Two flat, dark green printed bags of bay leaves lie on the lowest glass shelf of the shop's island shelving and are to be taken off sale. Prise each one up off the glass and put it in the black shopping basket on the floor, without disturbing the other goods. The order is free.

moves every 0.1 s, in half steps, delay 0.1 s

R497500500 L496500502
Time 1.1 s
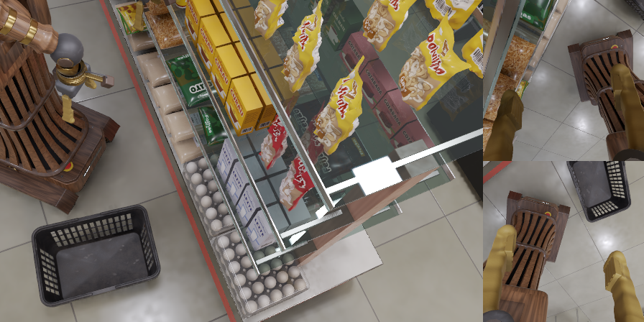C564 R439778410500600500466500406100e373679408 L475782493500600500465500406100e415680516

L491498498
R497498500 L484498495
L475498490
L470498489
R496498502 L473498492
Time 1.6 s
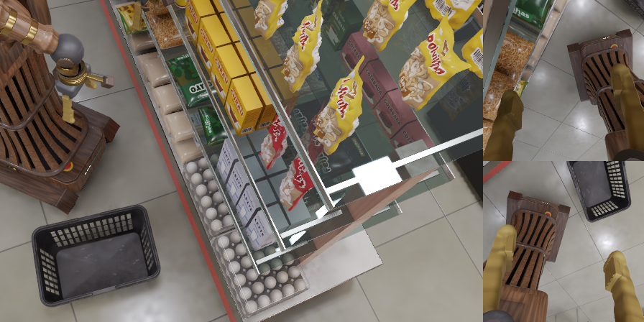C564 R440778410500600500466500406100e374679408 L474782492500600500465500406100e414679516

hold
L491498498
hold
hold
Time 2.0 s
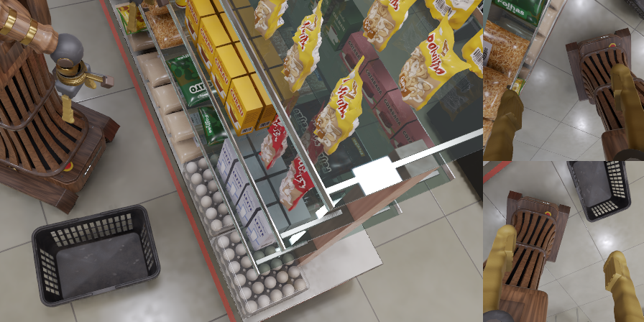C564 R439778410500600500465500406100e374679408 L470782491500600500465500406100e412678515

hold
hold
L496496502
L494496501
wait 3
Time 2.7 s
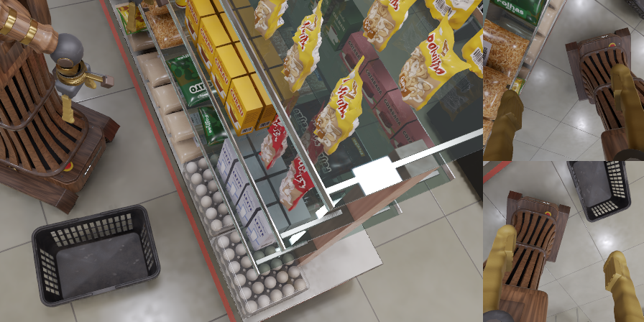C564 R439778410500600500465500406100e373679408 L470782491500600500465500406100e411678515

hold
R497500500 L496500502
R497508500e530526491 L496508502e530526488
R497520500e530538491 L497518500e530538488
R496532502e529552492 L497532500e530552488
R498544503e529562492 L497544500e530562491
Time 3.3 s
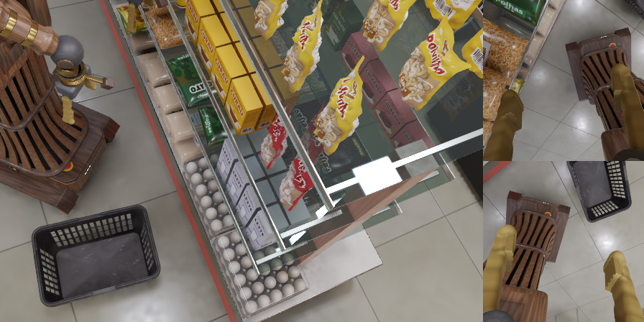C564 R439780410500600500465500406100e374680408 L470784491500600500465500406100e411679515

R498554503e532570492 L497554500e531570489
R499564502e535576492 L499566502e536576487
R497566500e535576492 L499566502e534576486
R497562500e532574492 L496562502e533574488
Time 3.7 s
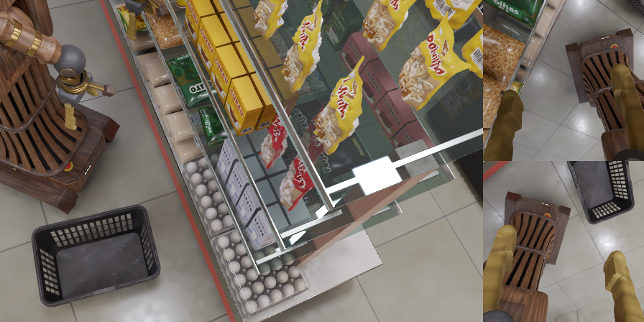C564 R439789410500600500465500406100e374688408 L470793491500600500465500406100e412687515

R497556500e530572491 L496556502e529572490
R497554500e529572492 L496554502e529572490
R497554500e527572491 L497556500e529572490
R497554500e527572491 L497554500e527572491
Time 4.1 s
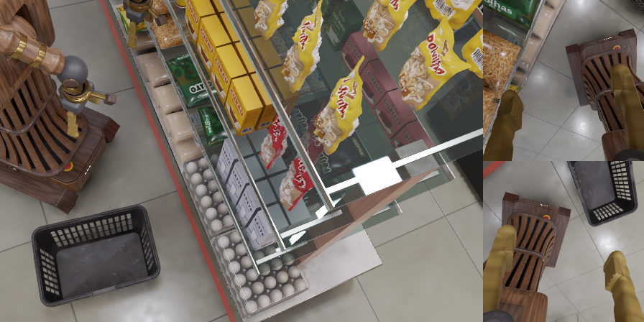C564 R439799410500600500466500406100e375697408 L470803491500600500465500406100e412697514

R496554502e527572491 L497554500e529572490
R496552502e527572491 L497552500e527570491
R499554502e529572492 L499554502e529572490
R499552502e526572493 L499552502e526570490
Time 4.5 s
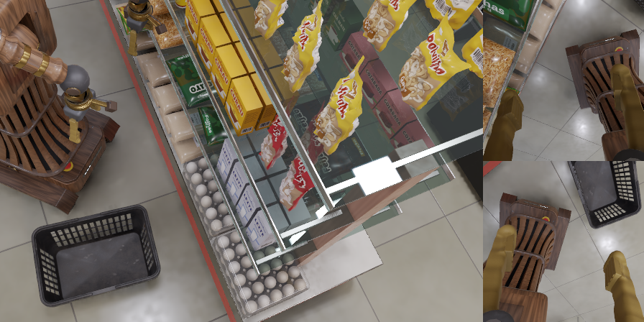C564 R439807410500600500465500406100e375706408 L470810491500600500465500406100e413706515

R497554500e526572493 L497554500e526572490
R497556500e526572493 L497556500e526572490
R497556500e526572493 L497556500e526572490
R497556500e527572491 L497556500e526572490
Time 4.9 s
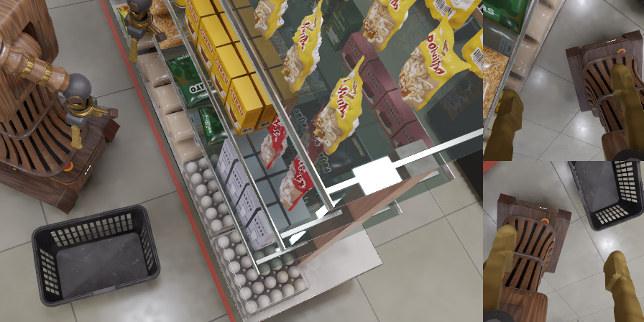C564 R439817410500600500466500406100e375715408 L470821491500600500465500406100e413715514

R499552502e525572491 L497552500e525570491
R496552502e525572491 L496552502e525570491
R496554502e526572493 L496554502e525572491
R497556500e526572493 L499556502e526572490
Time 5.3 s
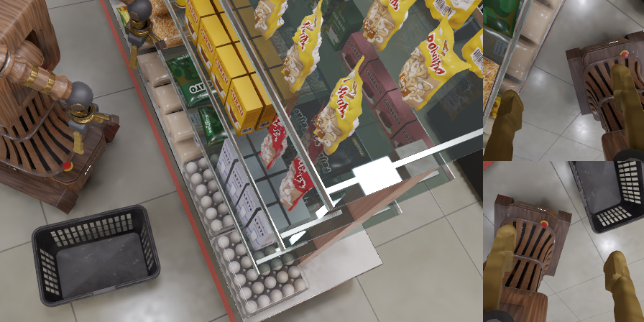C564 R439826410500600500465500406100e375725408 L470830491500600500465500406100e413724514

R497556500e526572493 L499556502e527572491
R499552502e525570491 L499552502e525570491
R499544502e521568493 L497544500e521566493
R499534502e519558492 L497534500e518558494
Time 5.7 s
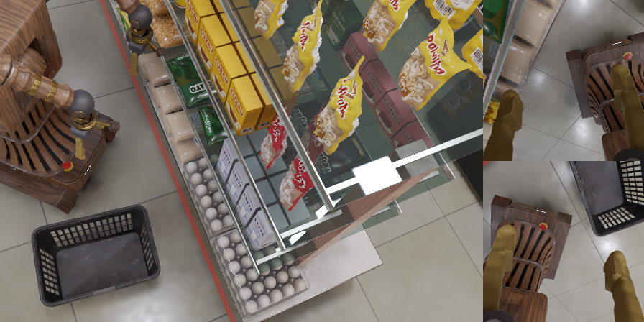C564 R439835410500600500465500406100e375734408 L470839491500600500465500406100e413733514

R497520500e521544493 L497520500e521542493
hold
hold
hold
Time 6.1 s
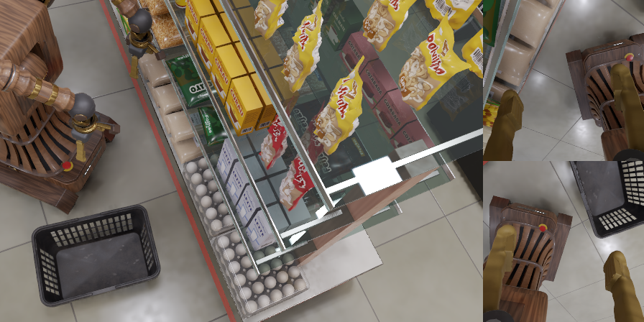C564 R439838410500600500466500406100e374739408 L470842491500600500465500406100e412739515

R512498520505506497460 L486484504
R531496542512512491460 L473466509
R557490570521520486460 L456440517
R570486586528524481464 L445426521
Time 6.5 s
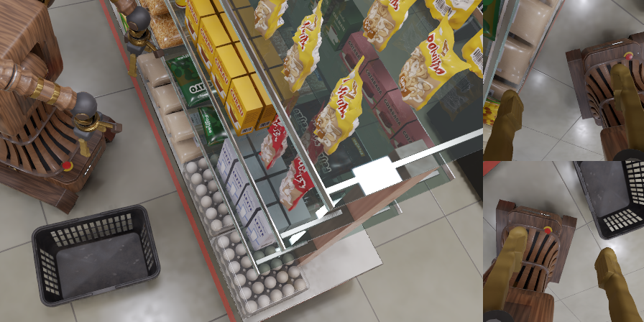C564 R442838413502600503462504408069e375740408 L467839491500600500465500406100e410738516

R567488583526522483500 L447428519
R554490568522518485500 L449442516500500503500e498492577
R542490553517514488500 L460452515e542506630
R537492547516512490500 L467458512e568520653
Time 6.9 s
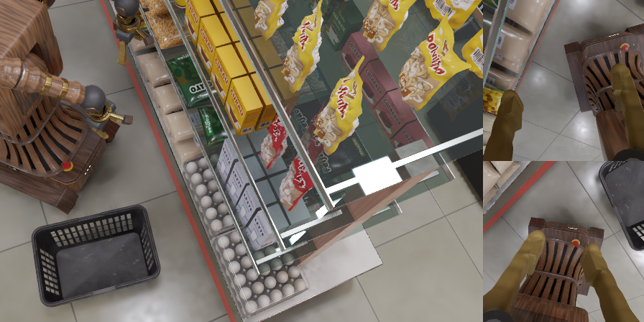C564 R453836426512598516453520414043e379742409 L459829494500600500465500406100e399733522

R538490548516512490500 L472454513e571532643
R550490562521518486500 L460438515500500497500e570548644
R568486582528524484500 L448418520e564560645
R582484600534528483500 L439402526e556566633
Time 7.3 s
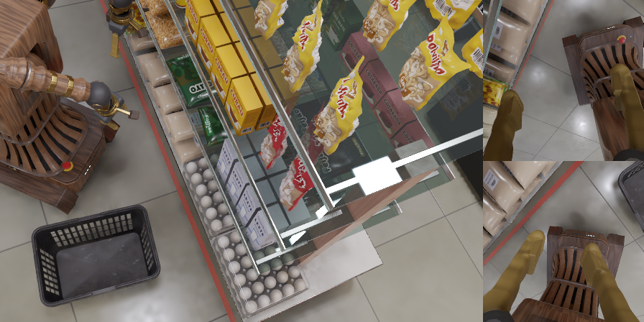C564 R460835434519595524447531421043e381743409 L454822496498600501465500406100e406736548

R589480606538528481500 L436398526e543562603
R591480607540528481500 L442408525e534550567
R591480607542528482500 L450424522e526534538
R591480607544526483500 L464450513e522518515
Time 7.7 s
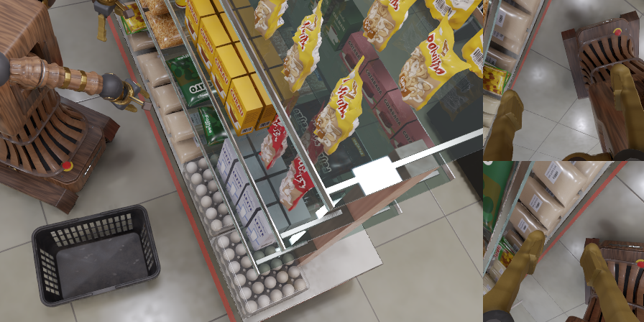C564 R474832451533587538440550438043e388748412 L445807500500600500465500406100e411746569

R589480606542526485500 L479472507500500500500e520506498
R579482593538522487500 Le518500486
R565484576533520488500
R542488551
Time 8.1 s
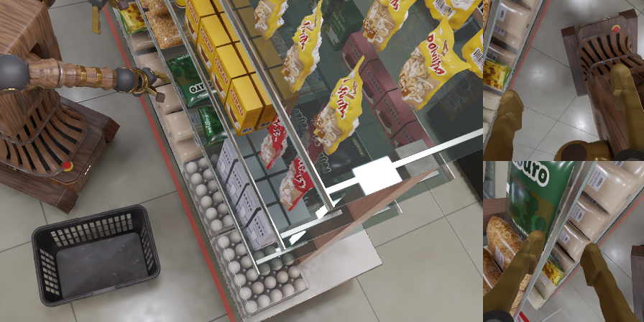C564 R488830467544574550437566459043e397755414 L442802501500600500465500406100e411749573

hold
R505496509505502497500
hold
L497498500
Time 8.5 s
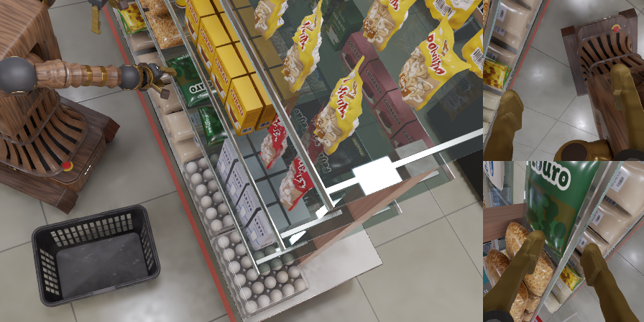C564 R493829471549569553438570466043e400758415 L441802501500600500465500406100e411749573

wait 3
R496498502
hold
R494496501
hold
hold
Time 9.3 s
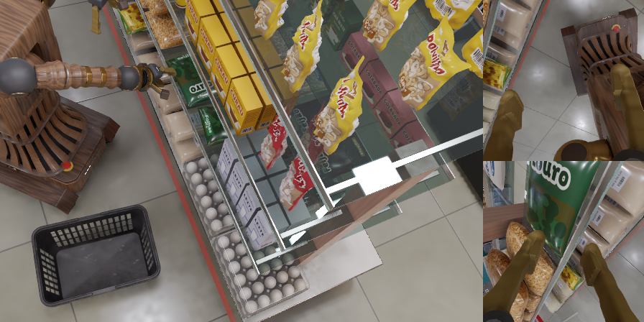C564 R492829471549569554438571466043e400758414 L441802501500600500465500406100e411749573

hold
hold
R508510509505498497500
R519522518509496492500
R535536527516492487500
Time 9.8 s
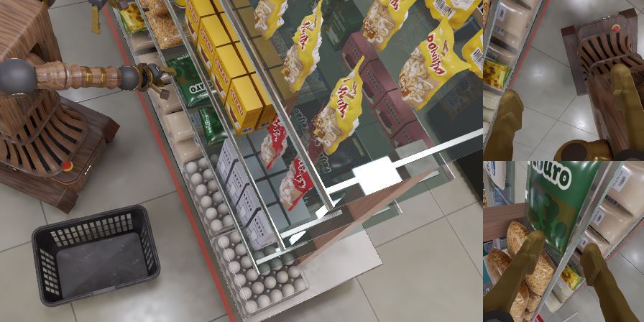C564 R493829472549568555438572467043e400758414 L441802501500600500465500406100e411749573

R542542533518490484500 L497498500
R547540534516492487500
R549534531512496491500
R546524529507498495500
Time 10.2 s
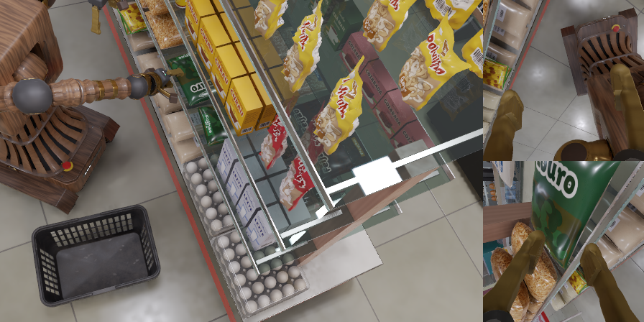C564 R500836477551559563445578470043e408770409 L441802501500600500465500406100e411749573

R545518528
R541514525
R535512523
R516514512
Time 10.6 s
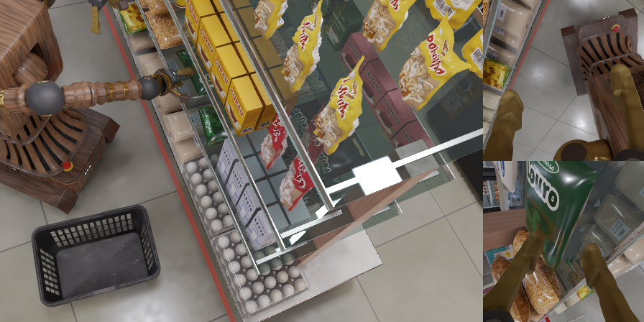C564 R508839481551557564447580472043e413779414 L441802501500600500465500406100e411749573

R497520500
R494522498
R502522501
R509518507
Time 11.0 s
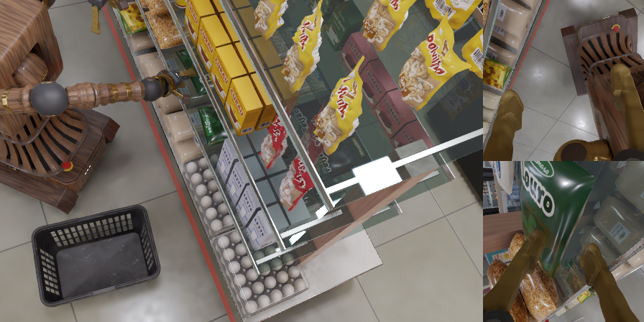C564 R509842482551557564447580472043e415783416 L441802501500600500465500406100e411749573

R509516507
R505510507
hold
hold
